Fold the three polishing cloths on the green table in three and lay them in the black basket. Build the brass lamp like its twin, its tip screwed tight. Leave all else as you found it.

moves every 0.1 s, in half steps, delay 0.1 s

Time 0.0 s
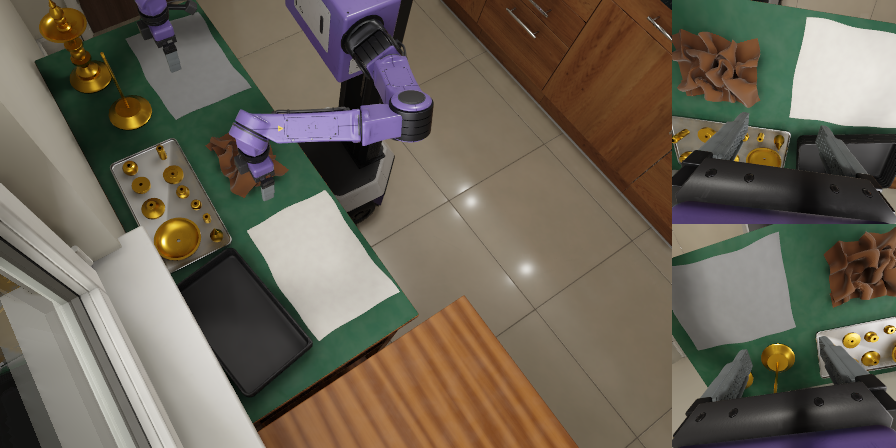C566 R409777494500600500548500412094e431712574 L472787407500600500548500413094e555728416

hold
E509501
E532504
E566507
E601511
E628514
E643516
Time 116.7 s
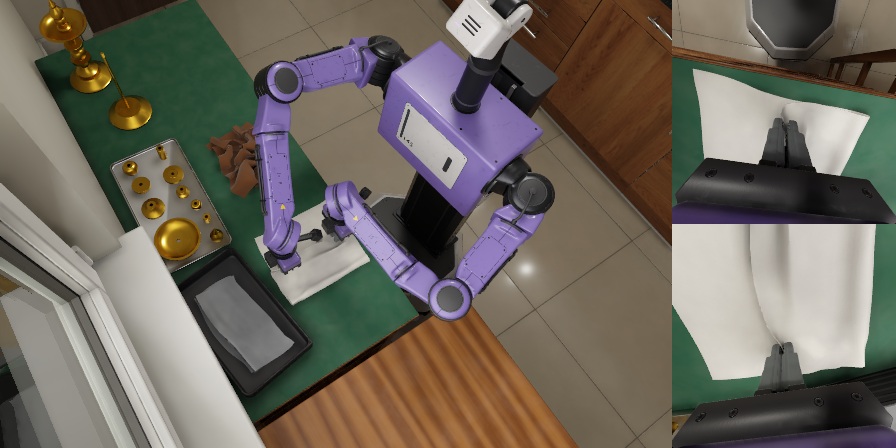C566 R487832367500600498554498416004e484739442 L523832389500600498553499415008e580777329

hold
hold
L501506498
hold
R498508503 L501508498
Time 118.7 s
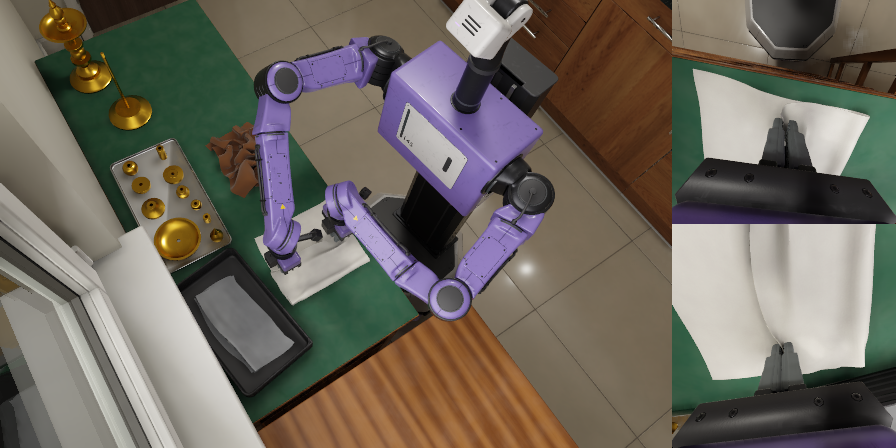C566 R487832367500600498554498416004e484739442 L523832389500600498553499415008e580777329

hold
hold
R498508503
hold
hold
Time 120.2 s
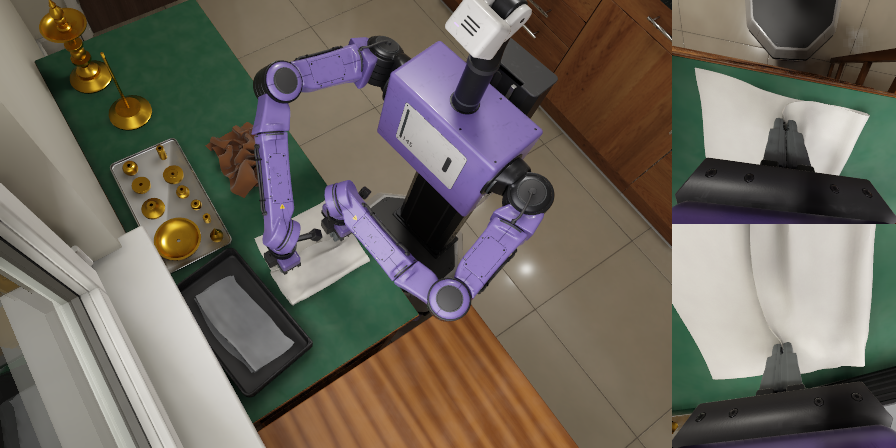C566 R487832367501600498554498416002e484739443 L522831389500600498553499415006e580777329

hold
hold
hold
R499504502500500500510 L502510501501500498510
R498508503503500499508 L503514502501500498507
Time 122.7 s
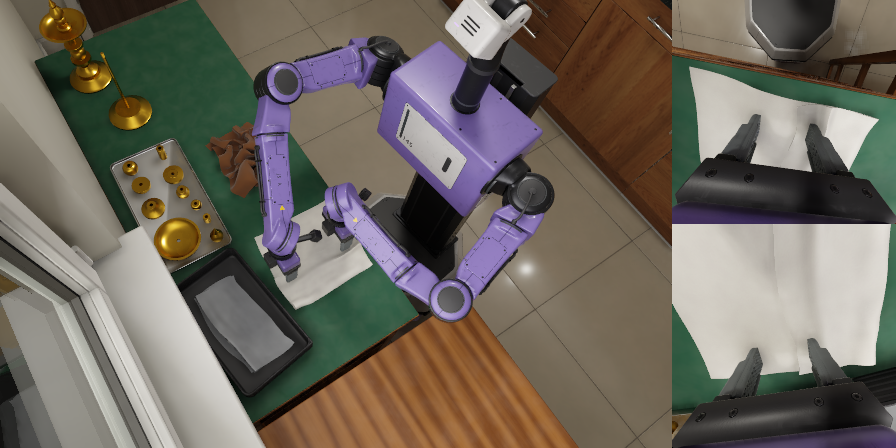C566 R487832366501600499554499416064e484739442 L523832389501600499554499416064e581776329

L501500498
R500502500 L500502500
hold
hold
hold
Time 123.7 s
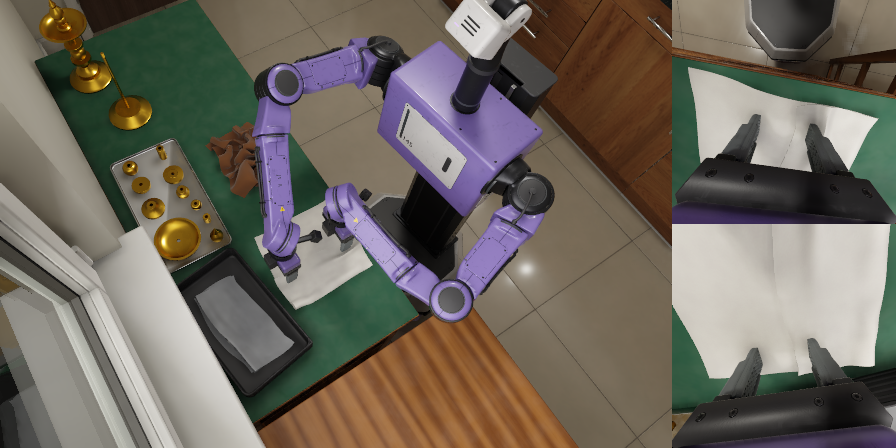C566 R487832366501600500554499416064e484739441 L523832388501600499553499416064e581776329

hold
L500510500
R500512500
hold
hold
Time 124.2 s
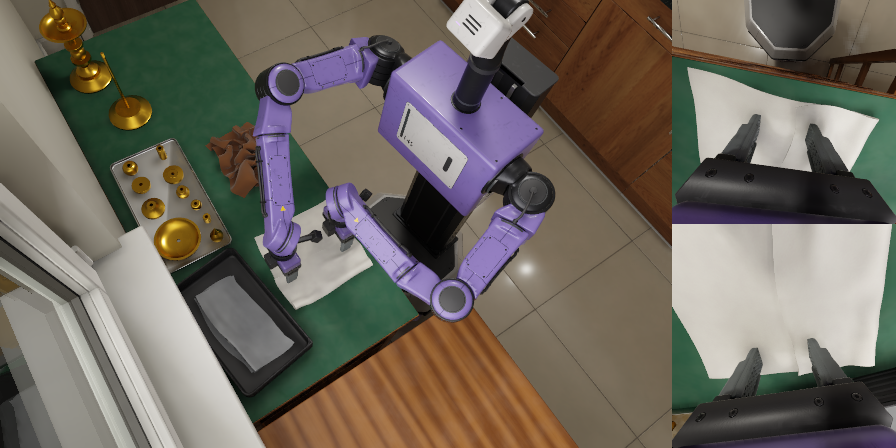C566 R487832366500600499554499416064e484740441 L523832388501600499554499416064e581776328

hold
L500508500
R500510500501500498495 L500508500501500498495
hold
hold
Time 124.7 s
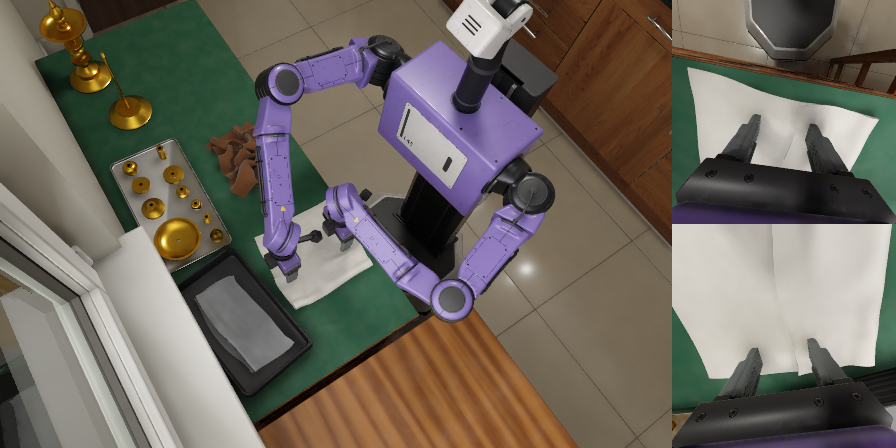C566 R487832366501600499554499416061e484740441 L523832389501600499554499416060e581776328

hold
R499512502501500498493 L500508500500500500494
hold
hold
hold
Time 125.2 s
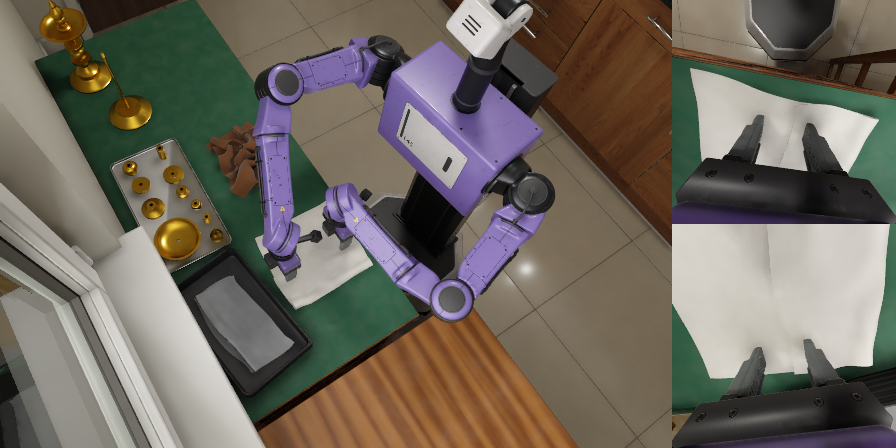C566 R487832366501600499554499416054e484740441 L523832389501600499554499416055e581776329

R500512500502500501495 L501510498501500498494
hold
hold
R499512502 L500508500
R499512502501500498494 L500508500500500500494
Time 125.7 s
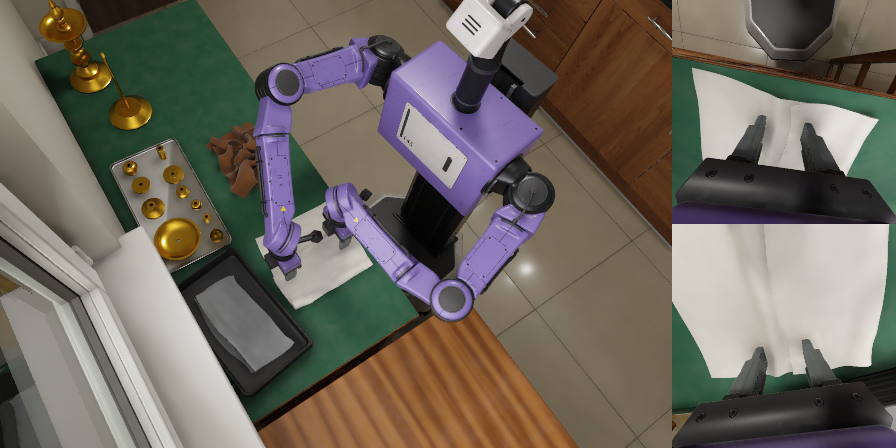C566 R487832366500600499554499416050e484740441 L523832389501600499554499416050e581776329

hold
L498510499
hold
R499512502503500499494 L498510499501500498494
hold
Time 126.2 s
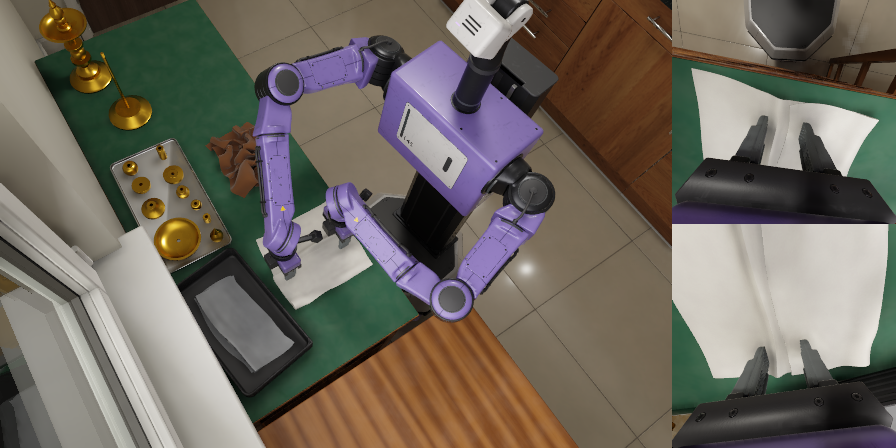C566 R488832366501600499554499416045e484740441 L523832389501600499553498415045e581776329

L500508500
hold
R499514502
hold
hold
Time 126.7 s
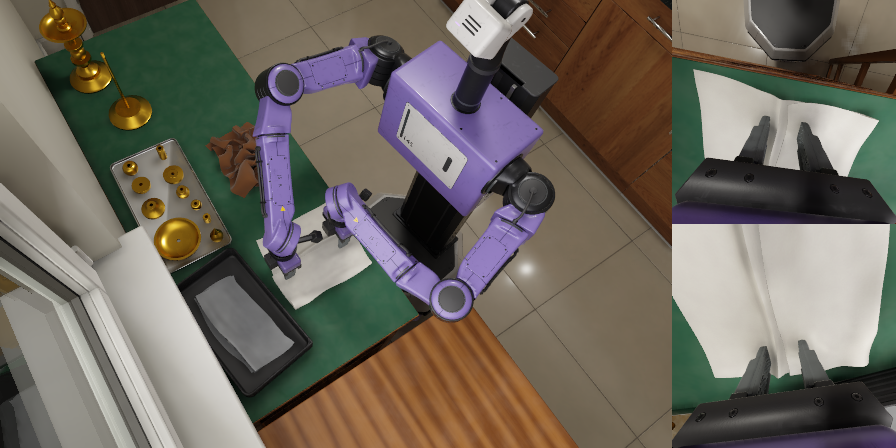C566 R488832366501600499554499416040e484740441 L523832389501600499553498415040e580776329

R499512502503500499494 L499508497500500500494
R500512500
R501510498503500499490 L501508496500500500494
L502508494
R501510498501500498495 L503508495501500498495
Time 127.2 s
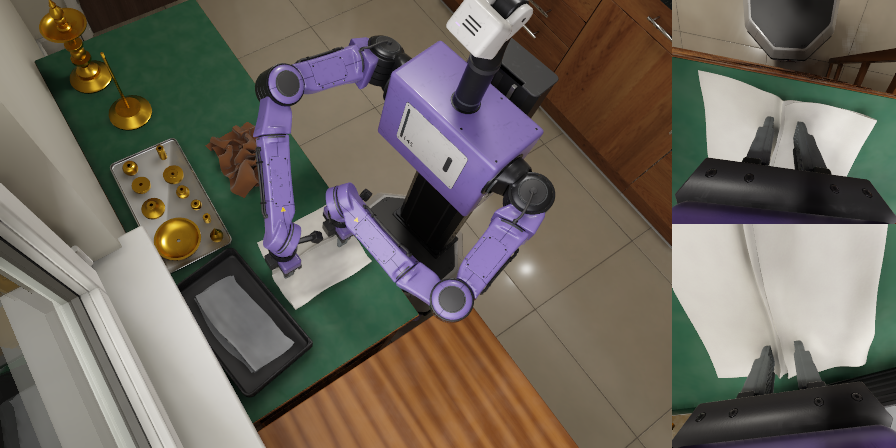C566 R488832365501600499554499416029e484740441 L523832388501600498553498415029e581776328

hold
R501510498502500501494 L502506497503500499495
R502510497502500501500 L503508495
R502510497502500501495 L503508495502500501494
L503506495
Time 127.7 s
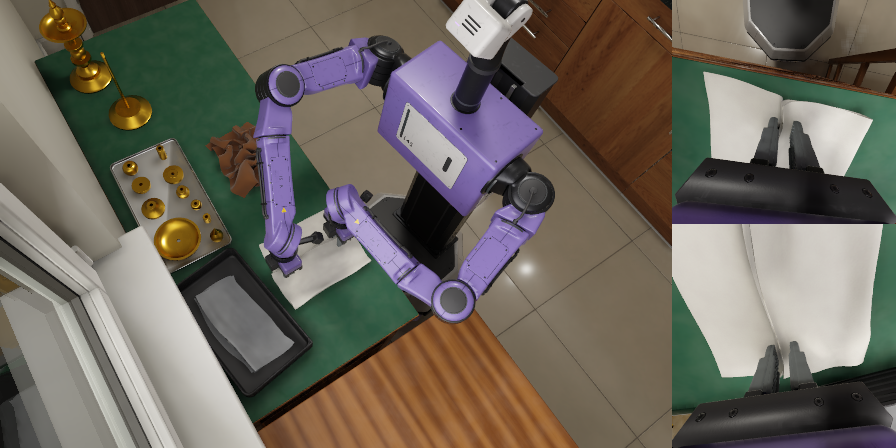C566 R488832365500600499554499416018e485740440 L524832387501600499553499415019e582776328

R501508498501500498493 L502508497500500500493
R502510497501500498493 L503508495500500500493
hold
L502506494
hold
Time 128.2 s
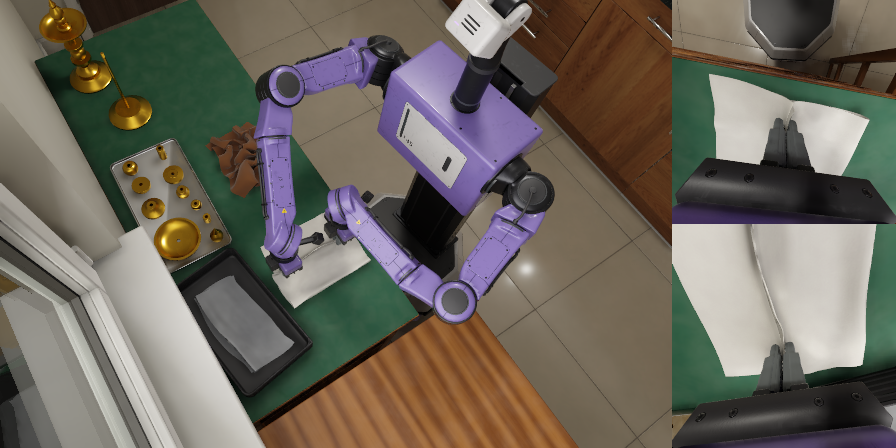C566 R488832365501600499554499416007e485740440 L524832387500600499553499415006e582776327

L502506494499500497490
hold
hold
hold
R501508496
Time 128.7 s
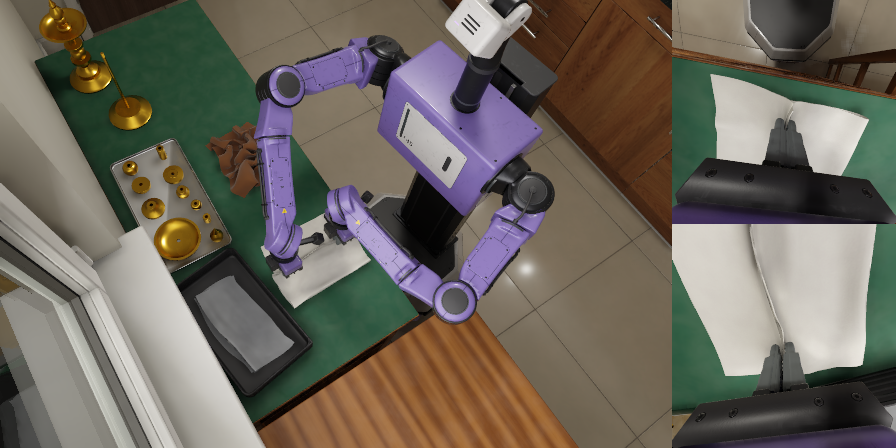C566 R488832365501600499554499416007e485740440 L524832387501600499553499416003e582776327

L502506494500500500500
R503506495 L502504494
R503504495502500501500
R503502495 L502502494500500500500
R502500494 L502500494
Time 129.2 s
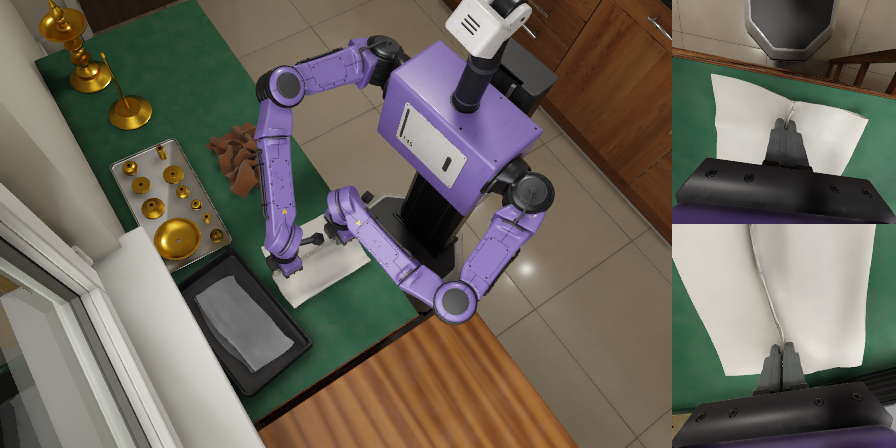C566 R489832364501600500554499416007e485740439 L524832387501600500554499416003e582776327

R501498496 L502496494
R502494497
R500492500500500500495 L500492500
R500490500 L500492500
R500488500 L500488500
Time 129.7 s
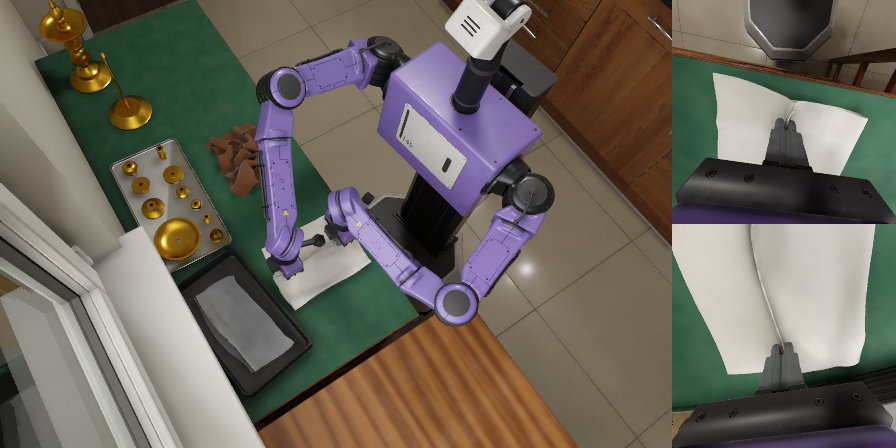C566 R489831364500600500554500416003e485739439 L524831386501600500554499416003e583775326

R500484500 L500484500
R500476500 L500476500
R500468500 L500466500e498482496
R500458500 L500458500e498480496
R500452500 L502450501e499478494
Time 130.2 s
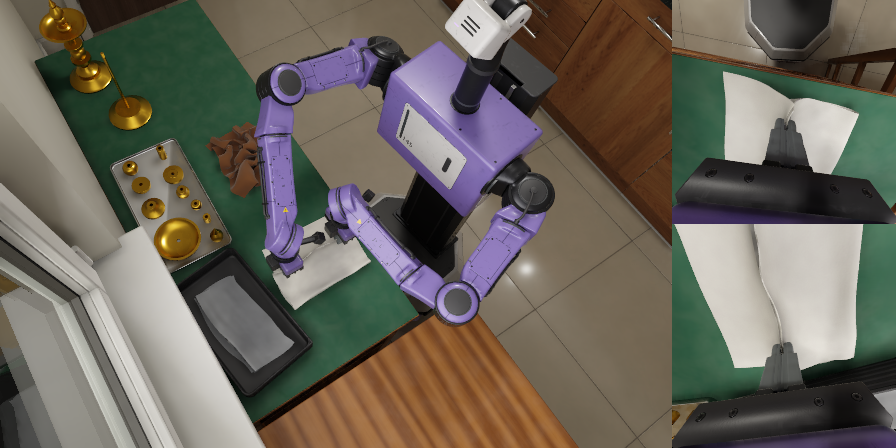C566 R489827364500600500554500416003e486737440 L524827386501600499554499416003e582772326

R500454500 L502454501e495470497
R500464500 L501464503e498478496
R500478500 L499480502500500500500e499486497
L500492500
hold
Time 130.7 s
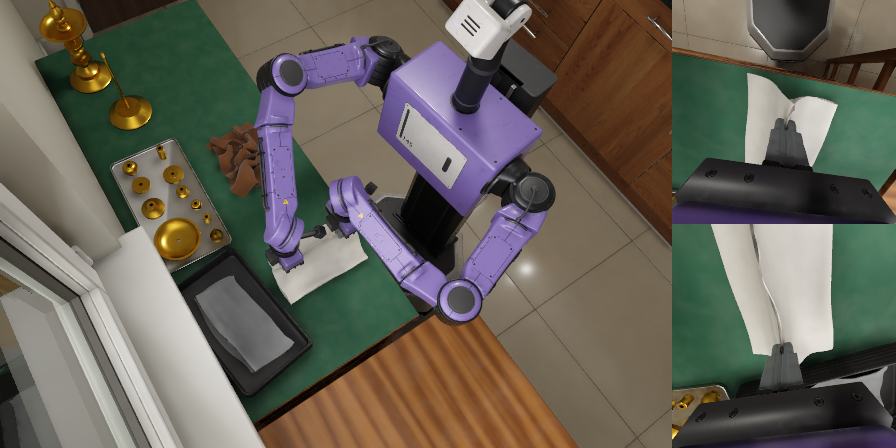C566 R489818364500600500554500416003e486733442 L525818386501600500554499416003e582767325

hold
L500500500
R502498501 L500496500
R500484500 L500484500
R500464500 L500466500
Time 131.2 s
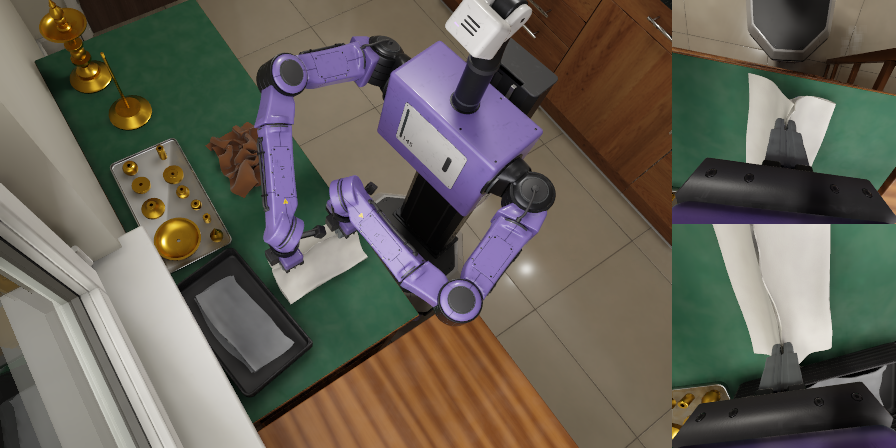C566 R489818364500600500554500416003e486732442 L525818386501600500554499416003e582767325

R500442500 L500444500e498466496
R502428501 L498428499
R500422500500506500500 L499420497502506501500
R497420501500512500500e505478506 L501420491500512500500e503450495
R491426503500524500500e511466515 L506426477500524500500e514462490
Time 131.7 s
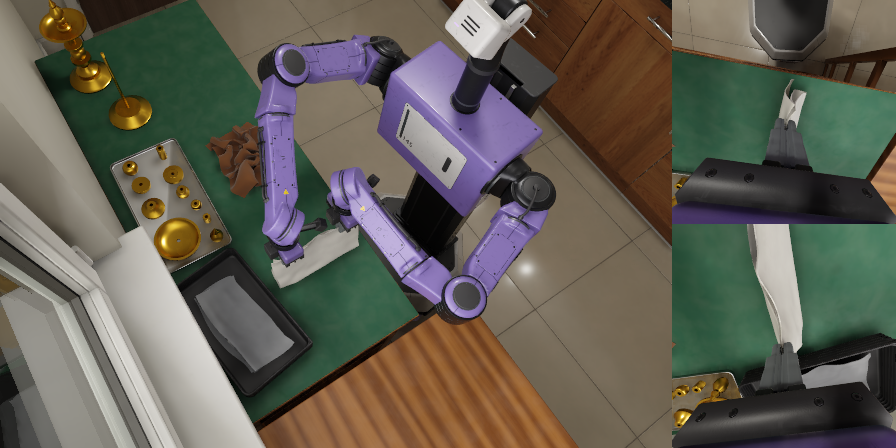C566 R489806364500600500553500415003e487727444 L524806386500600500553500415003e581758325

R484432509500532500500 L506434463498532499500e518472488
R479448510498538499500 L506448453498538499500e522482486
R478462507498538499500 L502462451497538498500e518494488
R477476506498540499500 L495474451496540499500
R475480505497540501500 L489482449496540499500
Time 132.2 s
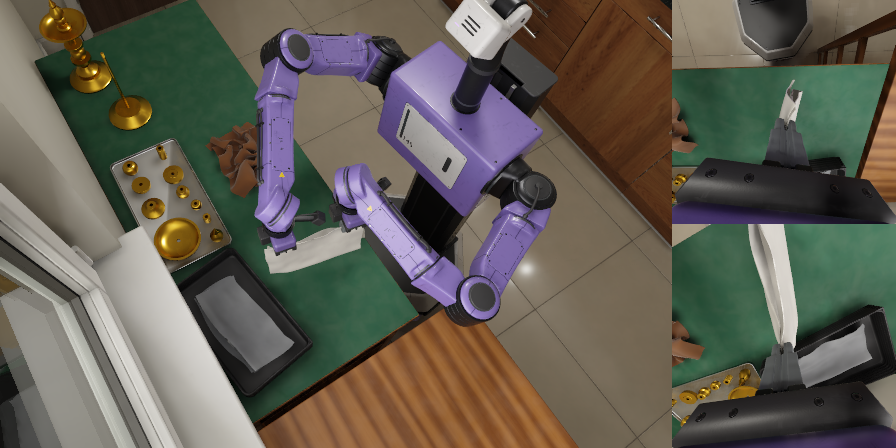C566 R486792365500600499532499405003e489721448 L525792378500600499532499405003e585753322

R477486506496540499500 L486488447496540499500
R478488504496540499500 L484488445496538499500
R477490501494538501500 L481490446494538501500
R476492500494538501500 L477490445493538500500e504518498
R476492500492538502500 L474494443492540502500
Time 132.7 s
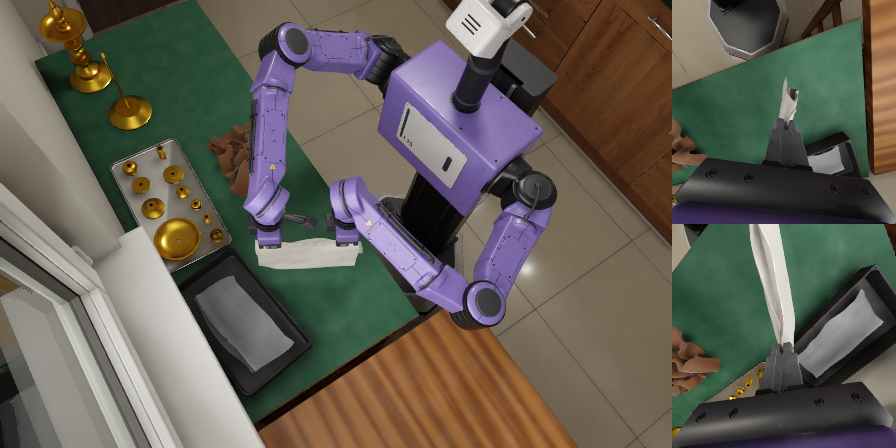C566 R481789366500600496502496400003e488719450 L522789367500600496503496400003e588754320

R477494501492540502500 L471494444492540502500
R477494499492540502500 L466494443492540502500
R480496498494538501500 L466494443492538502500e496504502
R479496495493538503500e499504502 L462496442491538503500e496502502
R480496494492538504500e499494504 L459496443489538505500e496502502
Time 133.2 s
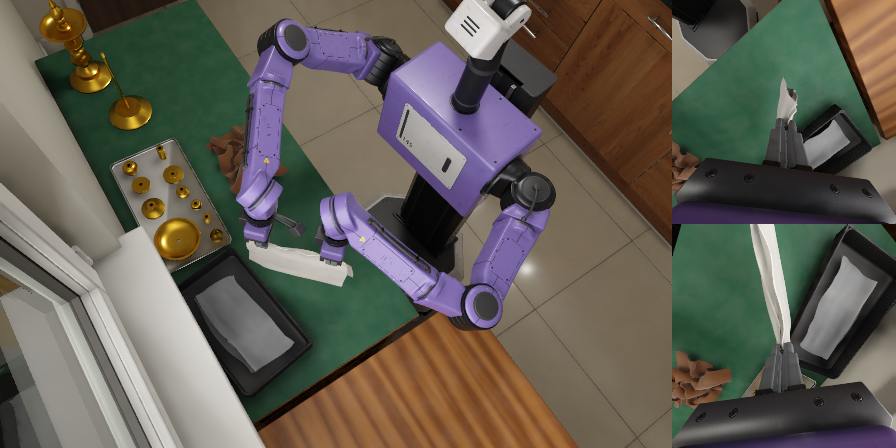C566 R475788366497600491473491404003e487720453 L516788354497600491473491404003e587758320

R480496491489538505500e499490504 L455498445491538506500e491514506
R481496492488538506500 L453498445491538506500e490518508
R481498492490538508500 L450500446490538508500e490516508
R482498490490538508500 L448498445489538509500e486518510
R481498489491538506500 L446496444489538509500e480526515
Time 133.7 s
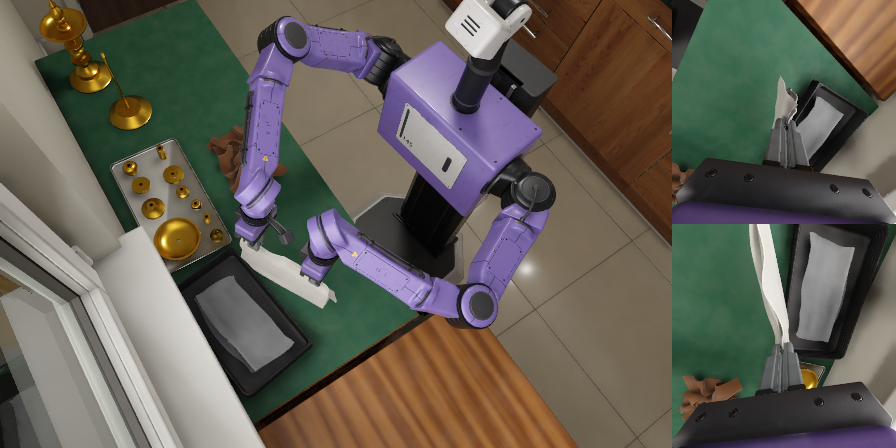C566 R471787364490599486447483417003e487719454 L506787342491599487447484417003e585760322

R479498488491538506500 L444496444489536509500e476534520
R471498485490532508500 L441498445489532509500e474532523
R466500479488526511500 L436500444488528511500e474524523
R454502468485516514500 L432502441485518514500e474516523
R446502458484508516500 L430502440484508516500e476512525
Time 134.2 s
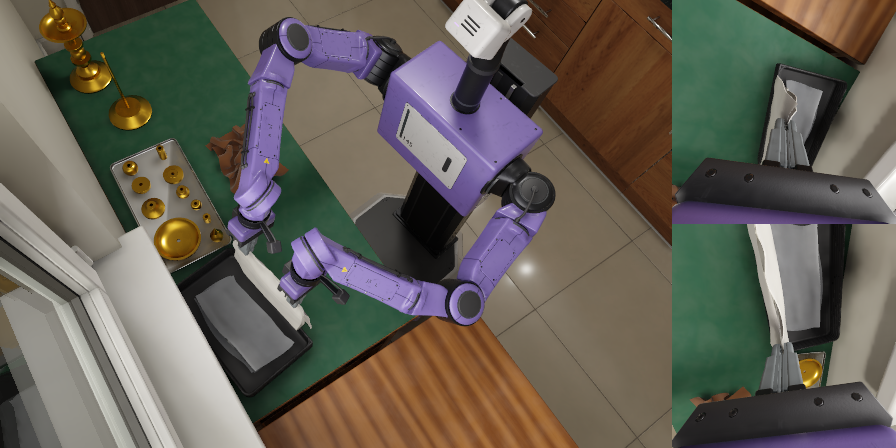C566 R466787361481597483429474435003e488718452 L493787329481597483429474435003e580765326

R456500465489502512500 L447500457487502515500e480508518
hold
R493500495
hold
hold
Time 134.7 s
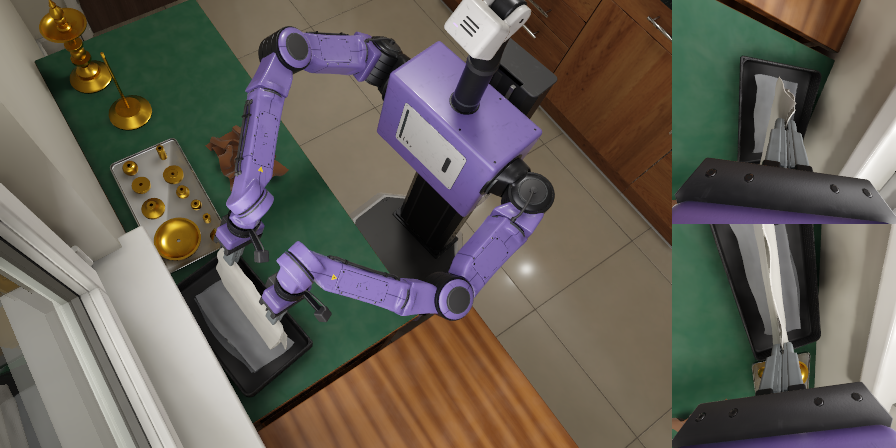C566 R458787355473594477429465439003e488720449 L484787321473593477429464440003e577767329

hold
hold
R469502474495502507500 L471506478494500505500
R439504451488502514500 L443510456490500510500
R420508433485502519500 L426514442486500517500e467488526
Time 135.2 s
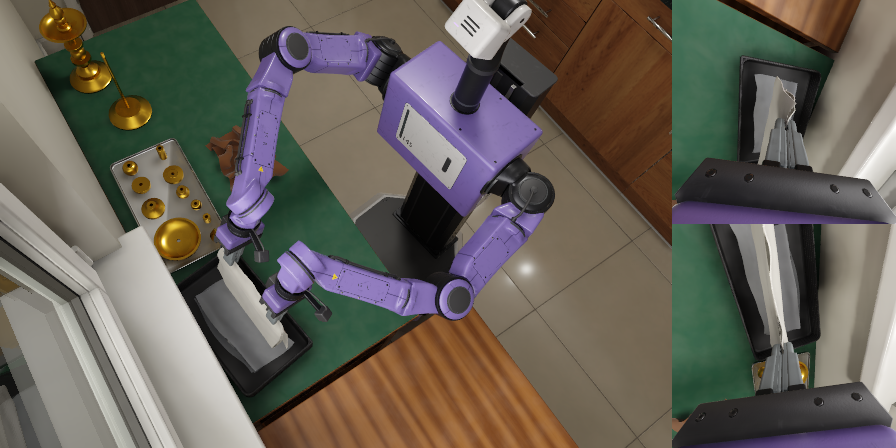C566 R457787355472593477429464440003e488721448 L483787321472593476429463440003e576767329

R420514433484500520500 L427514440485500519500e473492525
R435516443486500517500 L439516451485500519500e482498519
R449520455488500514500 L452518460488500514500e484496520
R461528466492500509500 L461528468490500510500
R464540471494500505500 L466538472
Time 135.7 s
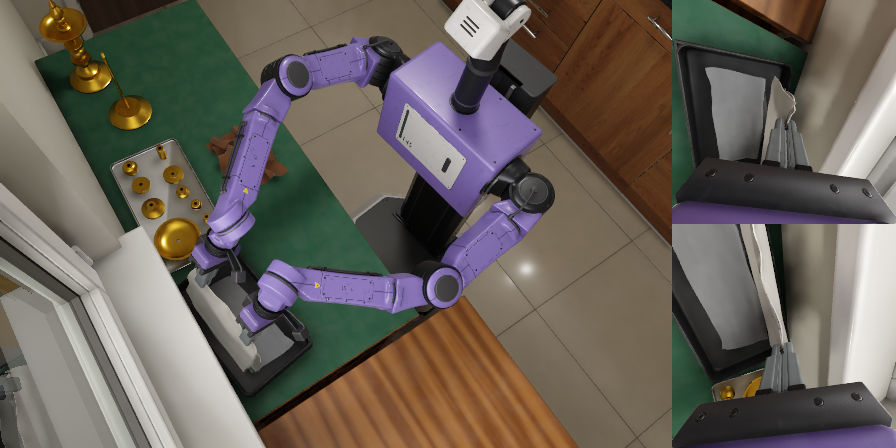C566 R442790342462587468434450444003e489731438 L469791309462587468434451444003e570764335

R469548474497500505500 L469546474497500505500
R476550479 L476548479497500505500
R487546487498500503500 L485546487
R496540495 L495540497499500502500
R503534502500500500500 L502534504
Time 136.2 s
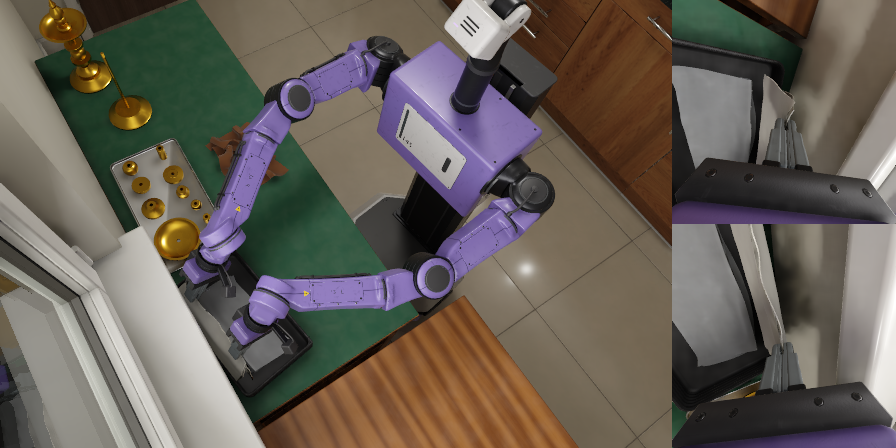C566 R435800336459585466435447446003e491741431 L463801304460585465435447446003e567764340

R509532508502500497500 L509532508504500498500
R512530511 L512530511e507526493
R515530513503500495500 L515528513505500496500
R520528516503500495500 L520528516503500495500
R522526520505500493500 L524528519505500493500
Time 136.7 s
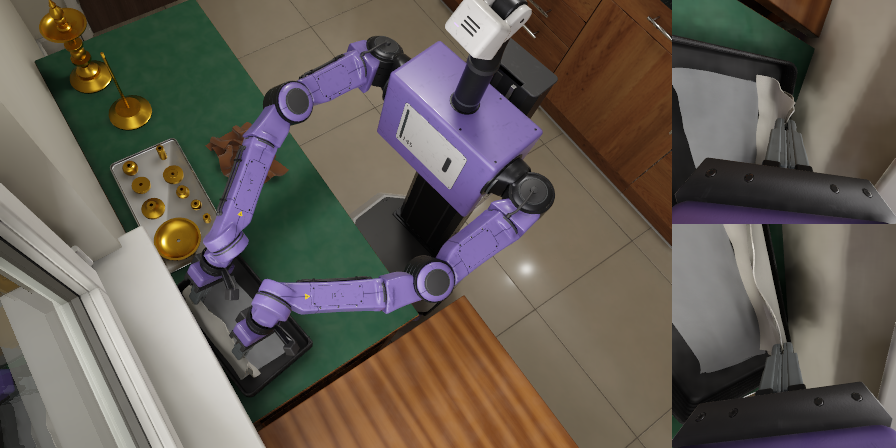C566 R437808338460585467434448445003e489743432 L464808306460586467435448445003e568769339

R527526524506500495500 L527528524505500493500
R529526525506500495500 L529526525506500495500
R531528526506500495500 L531528526506500495500
R531528526505500493500 L531528526505500493500
R531530526505500493500 L529530525505500493500e518528491
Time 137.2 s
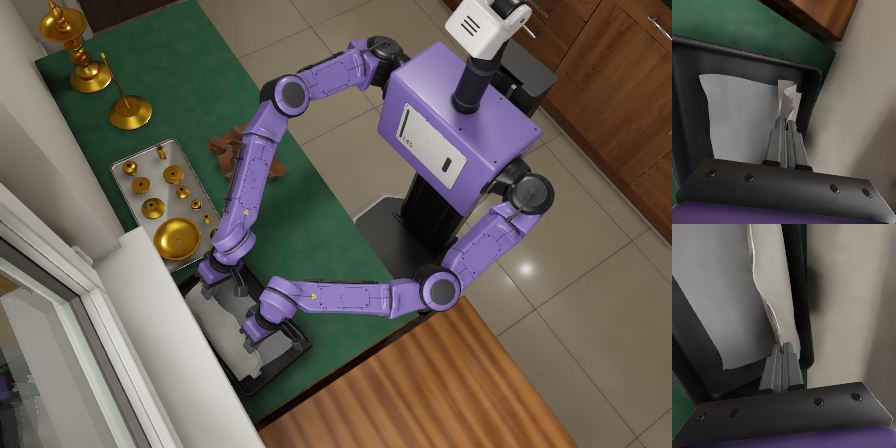C566 R443814343464588470432453443003e487741436 L470814310464588470433453443003e573774335

R529530525505500493500 L529530525505500493500e516528494
R527530524505500493500 L527530524507500493500
R527530521507500493500 L526530523507500493500
R526530523507500493500 L525532520506500492500
R525530520507500493500 L524530519505500493500
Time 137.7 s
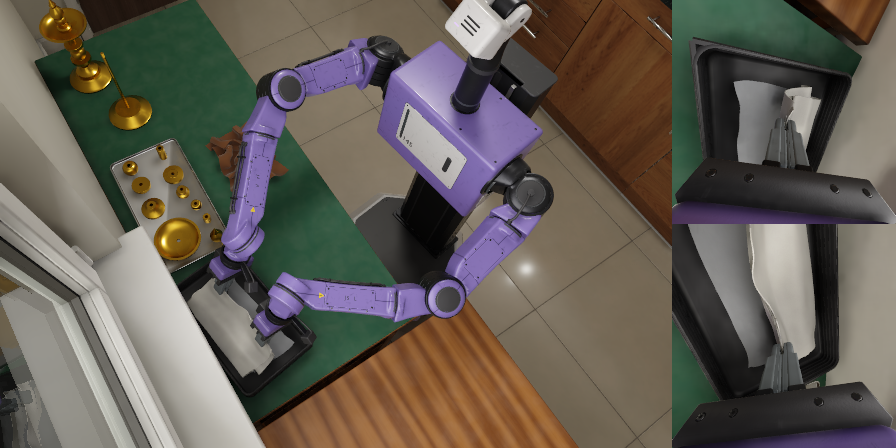C566 R449820348468591473430458442003e485740439 L476820316469591473430459441003e577779333

R521528519505500493500 L521526519505500493500
R520526516505500493500 L520524516506500495500
R515520513505500493500 L515520513506500495500
R510514510 L512516508
R507508505502500497500 L505508506502500497500
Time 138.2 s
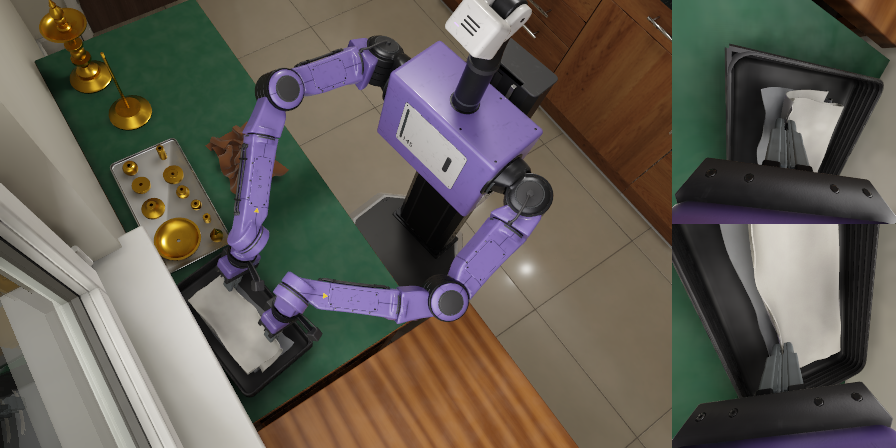C566 R454826352473593477428464440003e485741440 L481826320473593477429464440003e579782332

hold
L501500503
R500500500 Le499508504
hold
hold
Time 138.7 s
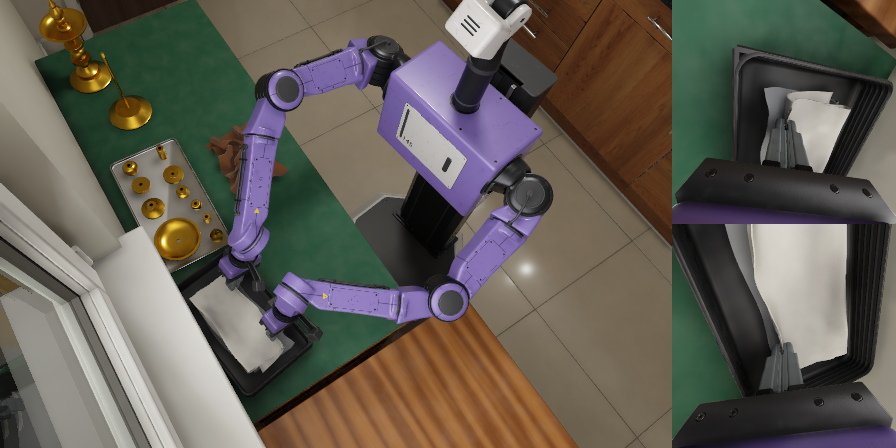C566 R454827352474594478428466440003e484742440 L481827320474594478428466439003e579783333

hold
hold
hold
R505500503505500496500 L503500502503500495500
R508500506507500493509 L508500506507500493509
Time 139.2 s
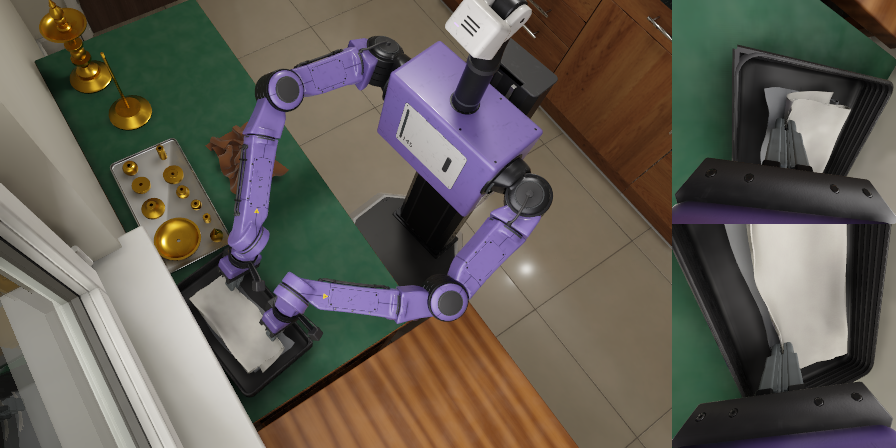C566 R454827352474594478428466440003e484742440 L481827320474594478428466439003e579783333

R510500510511500488500 L512500508511500488500
R510500510512500486510 L512500508512500486510
R510498507511500488508 L508498506511500488508
R507498505508500491503 L504496505508500491503
R504498505508500491500 L505496503508500491500
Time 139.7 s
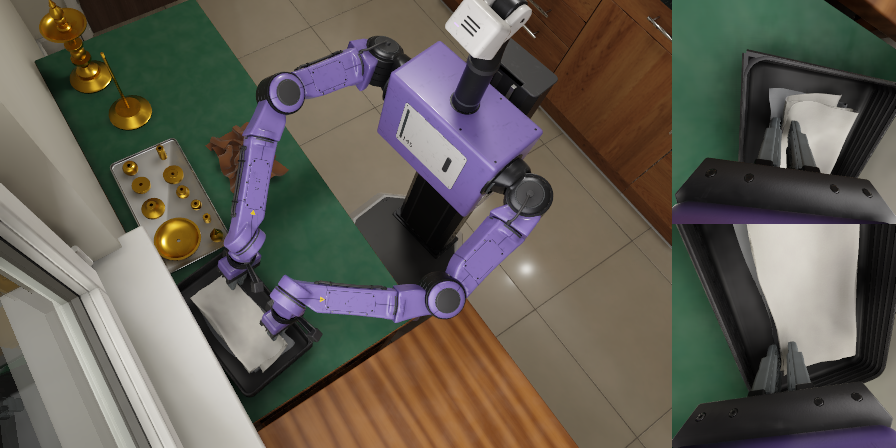C566 R456827354481597485426476438011e485743438 L483827322482597484426476437012e577782334

R507498507510500490500 L505498506510500490500
R509500508513500485500 L510500510513500485500
R515502510516500480500 L514500512516500480500
R515496510518500478500 L514494512518500478500
R513486509515500481504 L512486511516500480504
